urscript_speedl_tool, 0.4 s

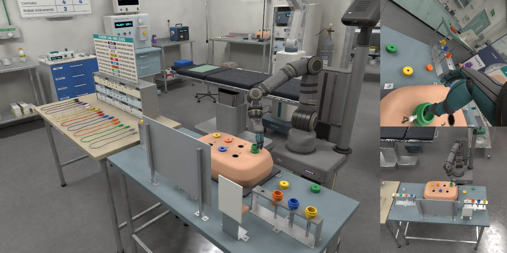R 279 581 1103, 0 100 -1, -8 -1 -100, 53, tips 13 6 105, 20 73 105, 5 72 105. Base. Camera 757, -2 40 92, 100 4 0

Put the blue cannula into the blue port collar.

speedl(in_tool([0.056, 0.224, 0.013, 0.01, 0.00, 0.17]), a=5)
rq_move(85)
set_thumb([0.000, 0.000, 0.000])
set_index([0.000, 0.000, 0.000])
set_middle([0.000, 0.000, 0.000])
set_base([0.000, 0.000, 0.000])
